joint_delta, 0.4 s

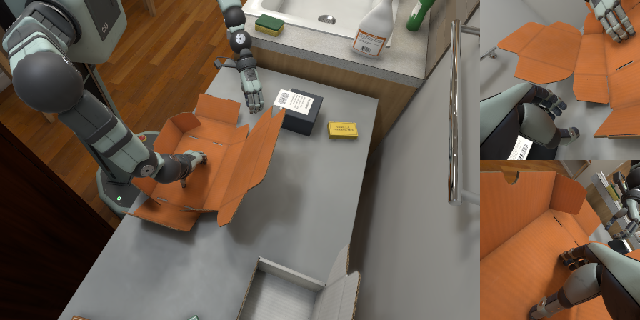R joints 124 44 -9 106 -19 -24 -110, 393 -303 15, 1 -1 -100, 26 97 0, 79, tips 13 -7 104, 18 85 105, 4 85 105, -11 85 102. L joints 97 15 48 85 -4 -1 -78, 544 -70 68, 13 -28 -95, -40 86 -31, 31, tips 12 -17 104, 18 -61 105, 3 -61 105, -11 -62 102. Torso joints 731. Base. Camera 593 -722 773, -7 53 -84, 99 13 0

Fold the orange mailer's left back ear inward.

R484488505494514510506497t500500500i500500500m500494503r500500500 L498495501496501500502501t500500500i500499500m500500500r501501500 T499 B500500500
